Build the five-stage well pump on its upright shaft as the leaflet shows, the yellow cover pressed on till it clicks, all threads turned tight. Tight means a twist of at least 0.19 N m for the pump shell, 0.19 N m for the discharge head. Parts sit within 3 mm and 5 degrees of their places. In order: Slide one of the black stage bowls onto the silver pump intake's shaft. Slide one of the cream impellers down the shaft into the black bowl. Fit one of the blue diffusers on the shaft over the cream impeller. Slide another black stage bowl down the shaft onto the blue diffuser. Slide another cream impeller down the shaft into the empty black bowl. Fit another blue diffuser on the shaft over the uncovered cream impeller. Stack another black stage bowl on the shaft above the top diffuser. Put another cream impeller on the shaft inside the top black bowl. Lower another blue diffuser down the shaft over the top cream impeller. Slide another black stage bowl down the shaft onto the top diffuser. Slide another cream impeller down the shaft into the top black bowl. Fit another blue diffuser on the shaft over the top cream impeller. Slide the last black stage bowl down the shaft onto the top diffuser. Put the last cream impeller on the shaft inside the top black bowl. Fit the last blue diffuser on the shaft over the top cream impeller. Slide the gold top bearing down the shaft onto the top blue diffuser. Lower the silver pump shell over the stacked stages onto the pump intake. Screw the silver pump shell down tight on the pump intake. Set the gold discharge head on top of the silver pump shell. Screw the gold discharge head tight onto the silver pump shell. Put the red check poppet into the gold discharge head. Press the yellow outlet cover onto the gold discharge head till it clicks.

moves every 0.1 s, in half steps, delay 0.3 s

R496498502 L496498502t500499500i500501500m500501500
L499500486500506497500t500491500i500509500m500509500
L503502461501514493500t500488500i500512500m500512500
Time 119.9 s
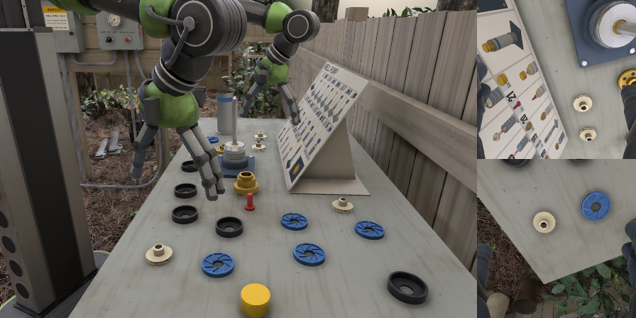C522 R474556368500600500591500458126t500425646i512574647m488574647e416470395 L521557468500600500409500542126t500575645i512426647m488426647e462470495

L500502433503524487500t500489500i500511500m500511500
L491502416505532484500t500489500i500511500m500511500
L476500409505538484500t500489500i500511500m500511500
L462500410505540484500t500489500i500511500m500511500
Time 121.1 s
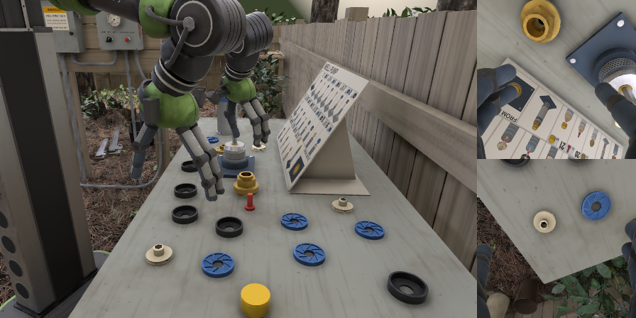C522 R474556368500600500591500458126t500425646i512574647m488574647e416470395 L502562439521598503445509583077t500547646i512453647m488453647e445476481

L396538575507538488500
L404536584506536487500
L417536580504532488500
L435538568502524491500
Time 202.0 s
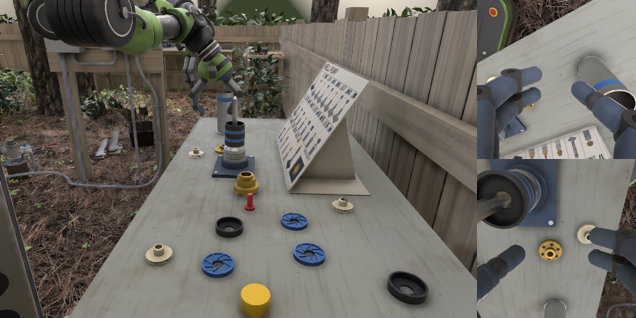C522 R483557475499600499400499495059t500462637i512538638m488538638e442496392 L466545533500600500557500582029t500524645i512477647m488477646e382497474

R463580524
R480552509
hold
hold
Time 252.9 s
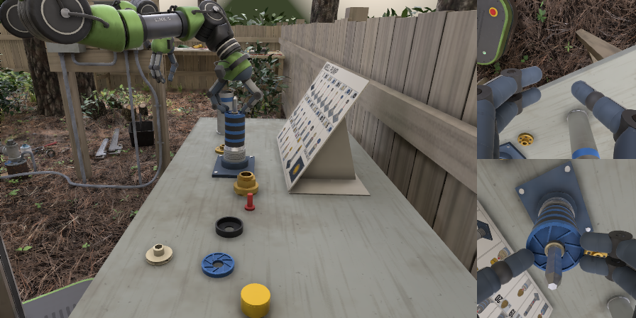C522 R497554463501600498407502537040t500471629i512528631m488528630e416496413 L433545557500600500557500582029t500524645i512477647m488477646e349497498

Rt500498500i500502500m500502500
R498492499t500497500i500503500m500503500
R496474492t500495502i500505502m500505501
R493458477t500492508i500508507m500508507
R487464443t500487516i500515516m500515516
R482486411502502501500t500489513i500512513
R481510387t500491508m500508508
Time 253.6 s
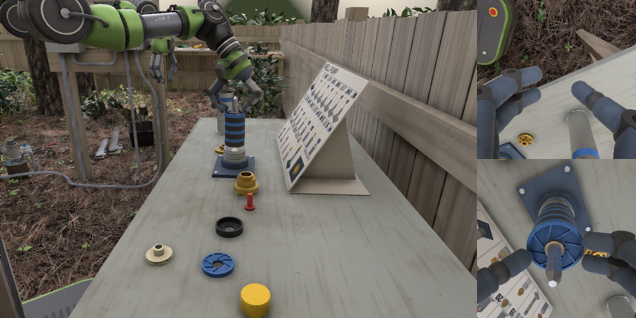C522 R497553463501600498407502537045t500469629i512531631m488531631e416496413 L433545557500600500557500582029t500524645i512477647m488477646e349497498

R482528380502504501500m500502502
R487540379
R493550384500504500500
R499556386
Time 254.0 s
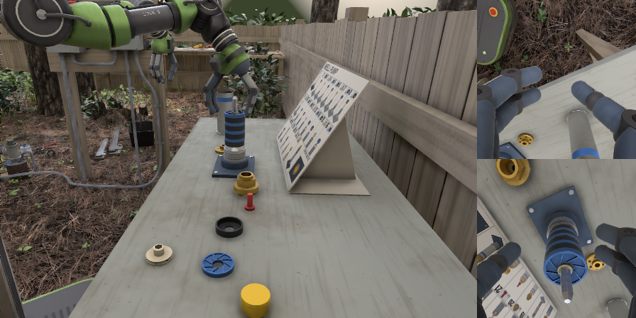C522 R495549451500600499407501537074t500455644i512546646m488546646e409497406 L433545557500600500557500582029t500524645i512477647m488477646e349497498

R502560389
R505560389500502500500
R507560387501504498500
R507558387
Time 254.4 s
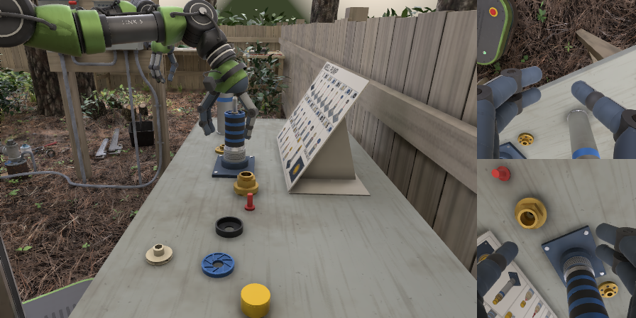C522 R494557430500600499408500539077t500452645i512546647m488547647e399497401 L433545557500600500557500582029t500524645i512477647m488477646e350497498

R505556386498504499500
R504554387498504499500
R502554393
R499554412
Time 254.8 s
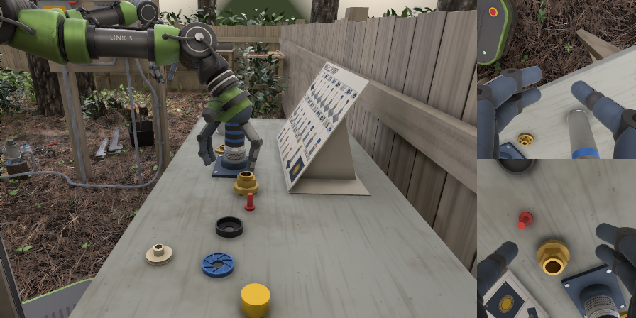C522 R495567413500600500409499541077t500452645i512546647m488547647e395497402 L433545557500600500557500582029t500524645i512477647m488477646e350497498

R497550433498502499500
R496534461
hold
hold
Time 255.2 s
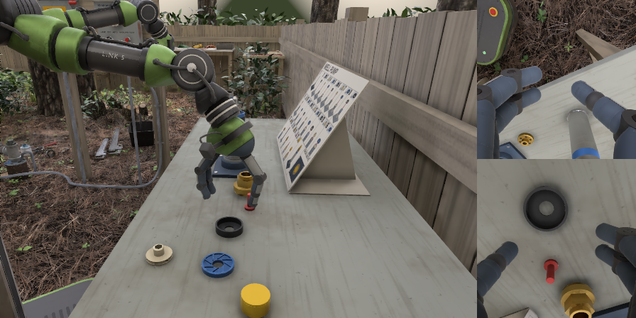C522 R496578392500600500409500542077t500452645i512546647m488547647e397497404 L433545557500600500557500582029t500524645i512477647m488477646e350497498

R498498499500500500500
hold
hold
R500518500t500504498i500496497m500496498
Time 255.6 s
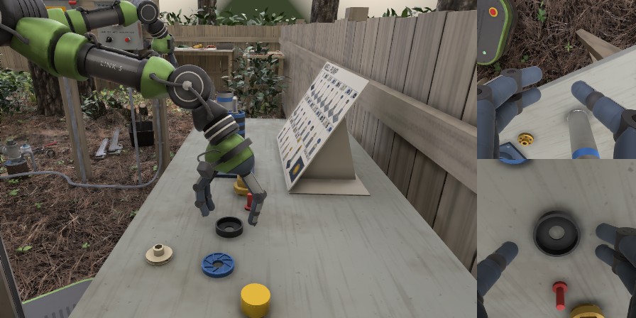C522 R495582387500600500410500543077t500452645i512546647m488547647e399497405 L433545557500600500557500582029t500524645i512477647m488477646e350497498

R500536500t500505497i500495496m500495497
R498544499t500506494i500494493m500494494
R498540499t500505493i500495493m500495493
R498530499t500505493i500495493m500496493
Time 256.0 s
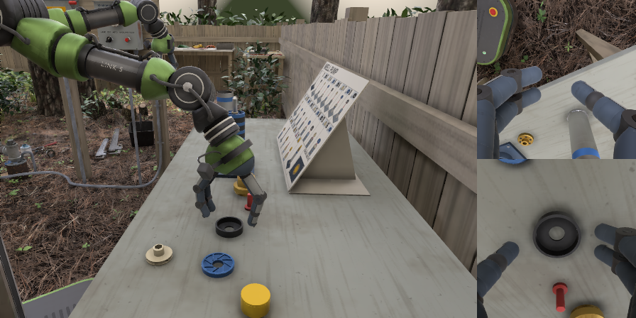C522 R496584387500600500410500543072t500455644i512543645m488544646e399497405 L433545557500600500557500582029t500524645i512477647m488477646e350497498

R497520500501500498500t500505493i500496493m500496493
R498510499t500505493i500496493m500495493
R496506499t500505494i500496495m500495494
Rt500505497i500495498m500495497
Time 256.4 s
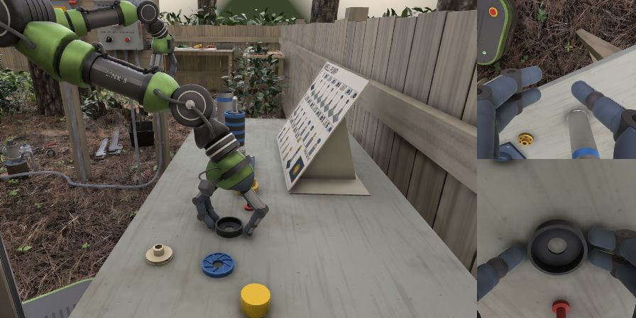C522 R496591387500600500410500543057t500462636i512536636m488537637e402497404 L433545557500600500557500582029t500524645i512477647m488477646e350497498

Rt500500501i500495499m500500499
Rt500502500i500499500m500499500
R498496499t500505499i500498500m500498500
R499484502t500507497i500498499m500496499
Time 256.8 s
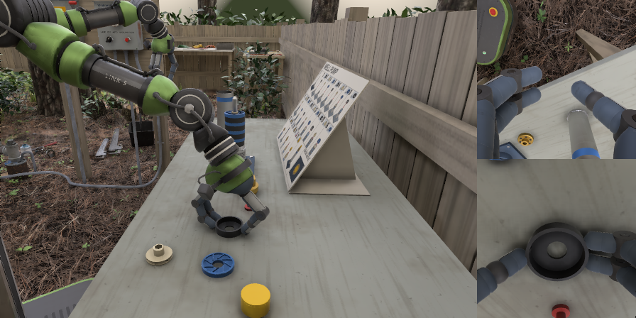C522 R495592386500600500410500543048t500466630i512532631m488532631e403497404 L433545557500600500557500582029t500524645i512477647m488477646e350497498

R498468506t500506498i500497499
R500450523
R499440543i500496499
R500432570499500502500
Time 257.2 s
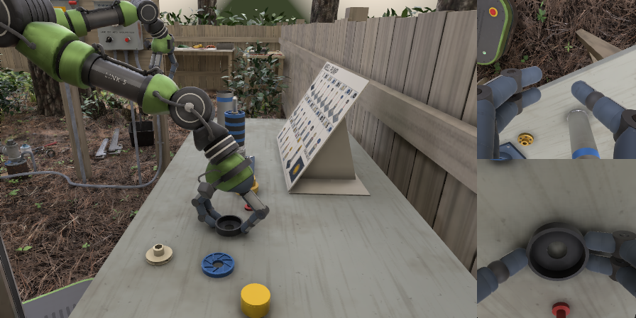C522 R496591387500600500410500543047t500468630i512532631m488532631e403497404 L433545557500600500557500582029t500524645i512477647m488477646e350497498

R500428590
R502426602
R501426607
R501424607
